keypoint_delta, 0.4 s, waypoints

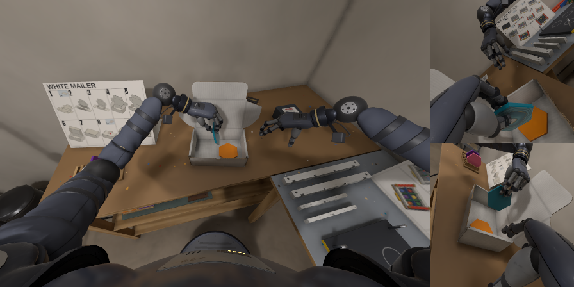R 238 429 362, -19 98 8, -91 -21 35, 96, tips 15 -12 123, 24 106 124, 6 107 125, -10 41 66, -22 39 60. L -4 422 402, 33 94 -1, -94 33 0, 3, tips 15 -38 124, 24 -56 126, 6 -56 125, -10 -43 56, -22 -42 51. Base. Head 1 52. Camera 586, 0 79 62, 100 0 0

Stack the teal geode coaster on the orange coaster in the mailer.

R500500500t500501500i500500500m500499500r500500500l500500500 L541562499536488499525486498t502485495i498509497m500508496r500500500l501501501 B500500500
